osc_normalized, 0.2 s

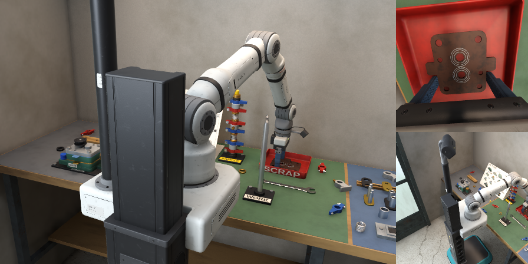R 670 -140 818, 0 -1 -100, -100 -2 0, 95. Base. Camera -738 -374 1459, 86 38 -35, 41 -91 3

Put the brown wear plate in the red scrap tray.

[0.000, 0.000, 0.000, 0.000, 0.000, 0.000, -0.56, 0.000, 0.000, 0.000]
